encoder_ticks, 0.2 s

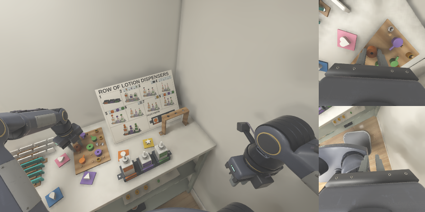R joints -14 -36 -3 132 -21 89 14, 170 -269 240, 0 0 -100, 0 -100 0, 20. L joints 10 41 -6 87 -21 49 51, 516 329 30, 0 0 -100, 78 -62 0, 31. Torso joints 529. Base. Camera 53 -14 697, 71 -13 -69, -17 -98 0
1884,1633,2017,3547,1806,3063,2204,20,2160,2513,1981,3034,1812,2610,2623,31,529,0,0,2048

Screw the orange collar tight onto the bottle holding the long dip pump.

1884,1633,2017,3548,1806,3063,2204,20,2150,2491,1982,3034,1816,2635,2626,21,529,0,0,2048
